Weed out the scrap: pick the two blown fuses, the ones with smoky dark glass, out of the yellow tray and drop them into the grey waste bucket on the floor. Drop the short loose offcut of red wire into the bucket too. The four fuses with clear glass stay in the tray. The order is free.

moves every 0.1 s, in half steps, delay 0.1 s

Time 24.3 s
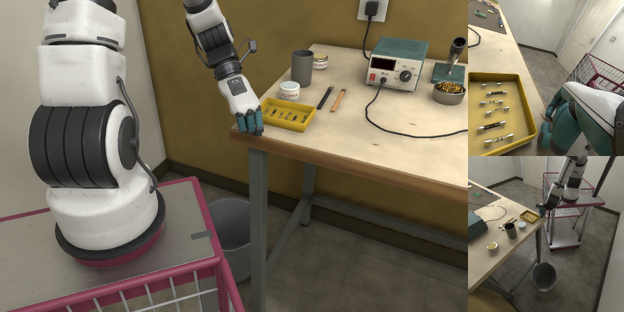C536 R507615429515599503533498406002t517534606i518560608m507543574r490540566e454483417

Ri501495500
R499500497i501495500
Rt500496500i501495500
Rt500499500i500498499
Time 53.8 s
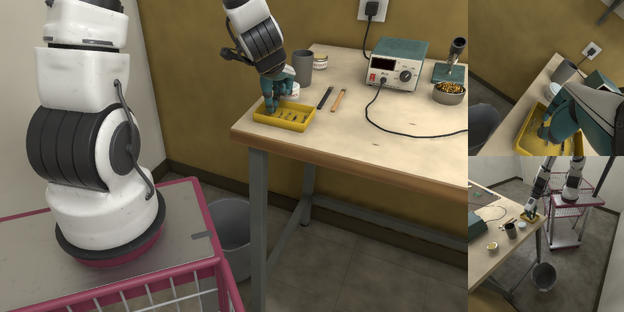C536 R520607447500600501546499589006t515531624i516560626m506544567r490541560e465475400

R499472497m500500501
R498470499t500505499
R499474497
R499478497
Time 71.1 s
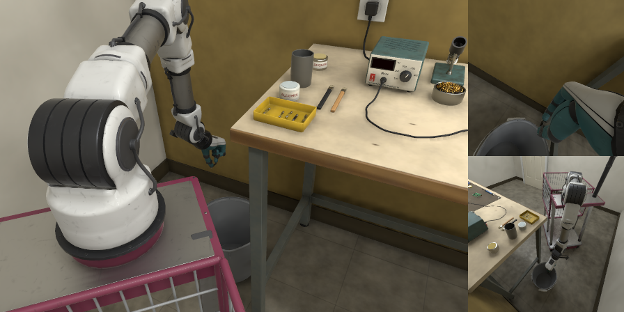C536 R474697506501600501554499584005t515533625i516561626m506544567r490541560e458551458

R503560495
R503550495
R502542497
R502534497e510538499
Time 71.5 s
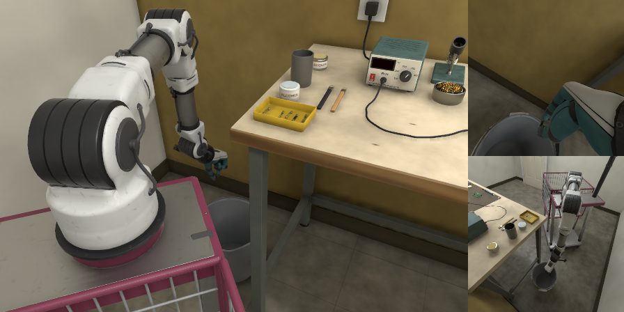C536 R475710505501600501554499584005t515533625i516561626m506544567r490541560e460565459

R501524498
R501514498
R501510498
R501504498
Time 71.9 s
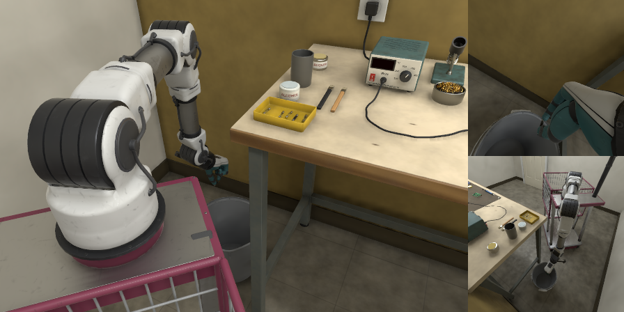C536 R475716505501600501554498584005t515533625i516561626m506544567r490541560e461571459

R500500500
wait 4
Rt500506498r500501499
Rt500503499i500497499m500500502r500500501
Rt500497499i500503499m500499504r500499504
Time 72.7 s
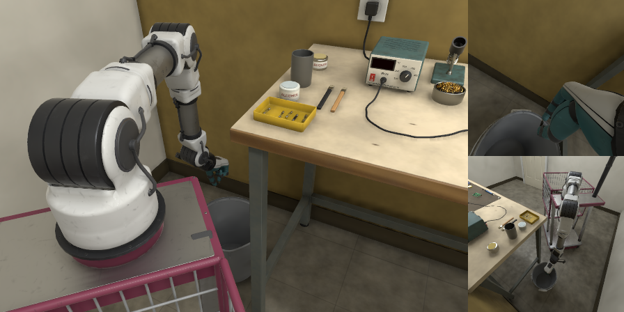C536 R475717505501600501554498584005t515533625i516561626m506544567r490542559e461573459

R499496497t500493500i499507500m500498505r500499506
Rt500492500m500499504r500499505
Rt500495500m500500502
Rt500498500i500502500m500501502
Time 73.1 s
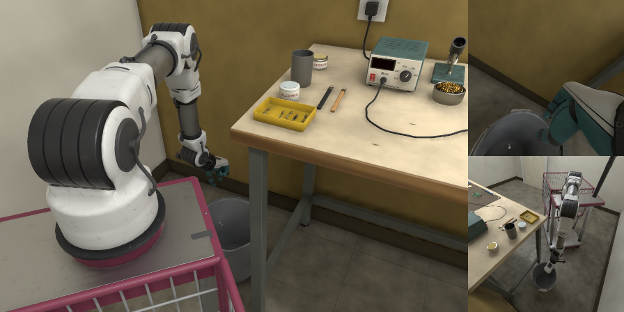C536 R475717505501600501554498584014t515526624i515568626m506543572r490540566e461572459

hold
Rm500501502
hold
hold
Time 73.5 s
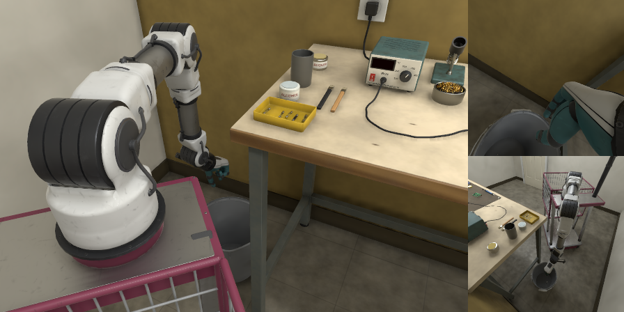C536 R475717505501600501554498584016t515525624i515569626m506544574r490540566e461572459

hold
R498482499t500501500i500499500
R498466499
R500438500
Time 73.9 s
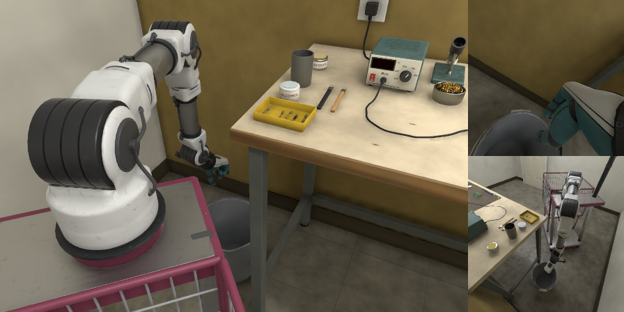C536 R475715505501600501554498584016t515526624i515568626m506544574r490540566e461571459

R501414498
R499396497
R498388499
R500384500e494394480
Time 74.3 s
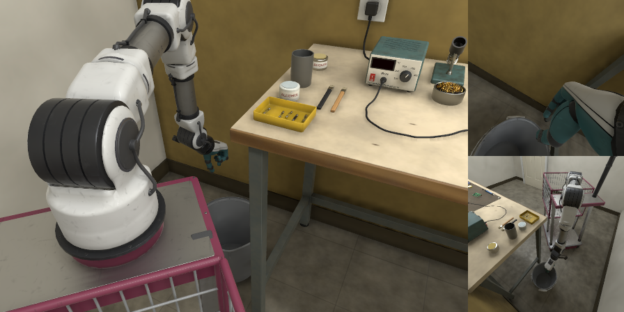C536 R475693505501600502554498584015t515526624i515568626m506544574r490540566e460549457

R499388497e493398474
R499386497e486400470
R498388499e482402465
R500386500e478406460
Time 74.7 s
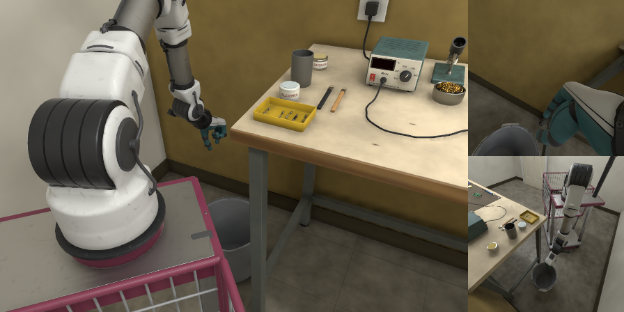C536 R475672505501600502554498584015t515526624i515568626m506544574r490540566e459532453

R501386498e474408455
R498384499e470410450
R499388497e466418448
R498386499e458422446
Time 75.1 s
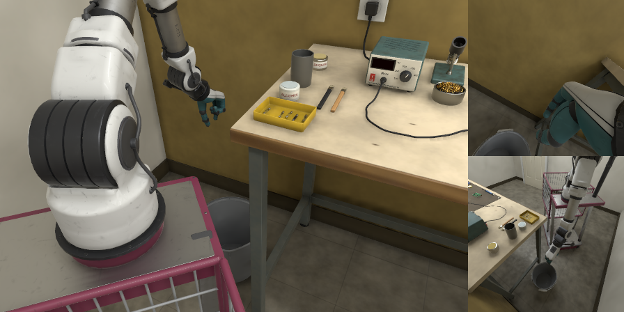C536 R475648505501600502554498584015t515526624i515568626m506544574r490540566e454512443

R498386499e452428444
R499388497e444436442
R499386497e434444443
R499388497498500499500e423454445
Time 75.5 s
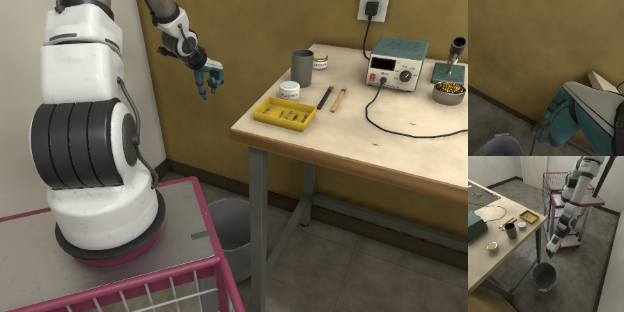C536 R475624505501600502554498584015t515526624i515568626m506544574r490540566e444495431

R502386497
R508386491
R515388479500498500500
R528402466
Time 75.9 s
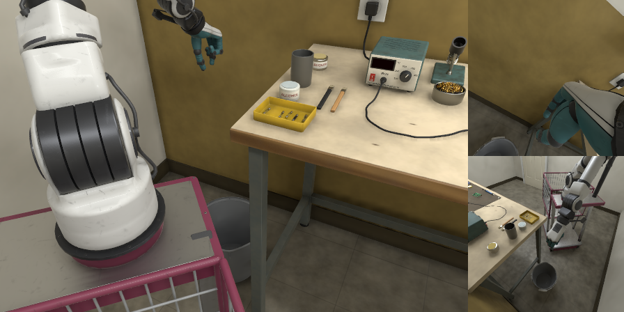C536 R476600504501600501554498584015t515526624i515568626m506544574r490540566e428486418

R544408452500498500500
R552430438
R565446425498498499500
R569468423498496499500
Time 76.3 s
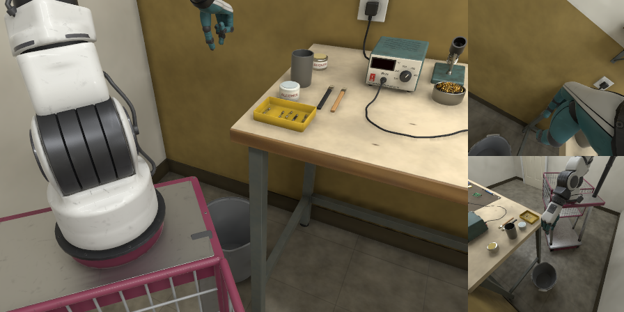C536 R486583493501600501552499585015t515526624i515568626m506544574r490540566e430476404

R571480419500496500500
R573490416
R573494416500498500500
R572496418500496500500
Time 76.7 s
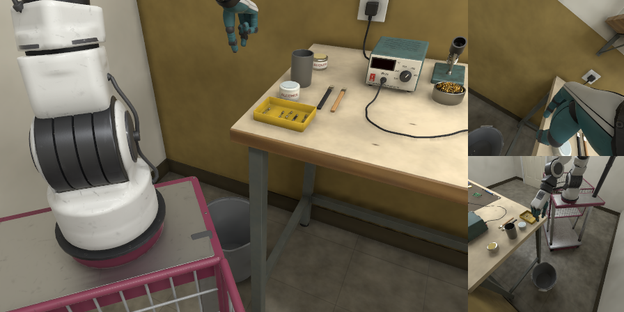C536 R502580475501600501550499586015t515526624i515568626m506544574r490540566e445469390

R574496414e552490454
R573498416498498499500e537494464
R572498418498496499500e531496472
R576502415499496502500
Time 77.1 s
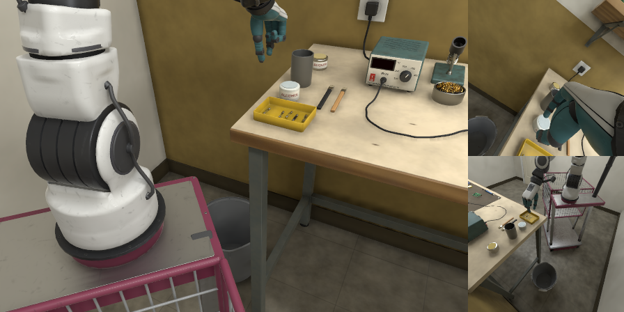C536 R520580455501600501548499588015t515526624i515568626m506544574r490540566e459466377

R572508418
R560528429500498500500
R546546444
R529564464
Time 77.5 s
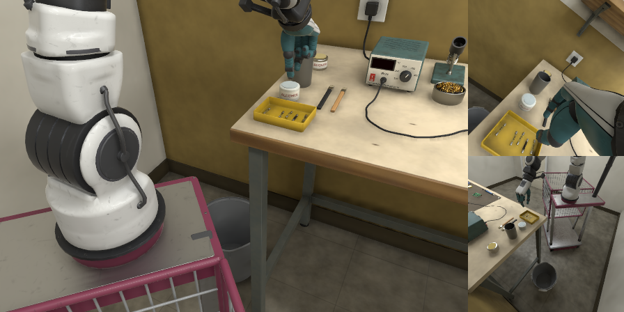C536 R532584441500600501546499589015t515526624i515568626m506544574r490540566e464466376

R518572478
R507558488
R501536494
R498516496
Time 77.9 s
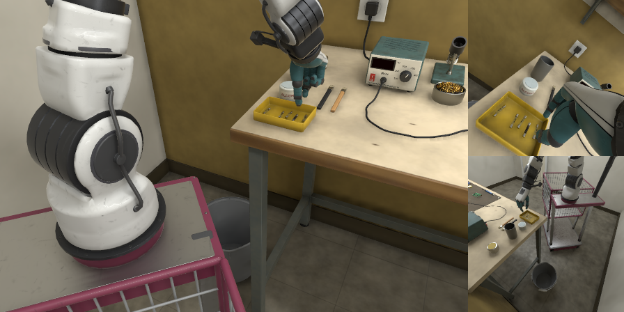C536 R536599437500600501546499589015t515526624i515568626m506544574r490540566e474471386

hold
R498496499
hold
hold
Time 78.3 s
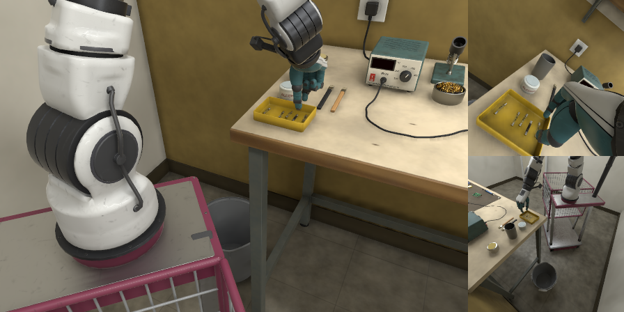C536 R536599437500600501546499589015t515526624i515568626m506544574r490540566e474471386

R497500498
R493504500
R489508503
R488514504
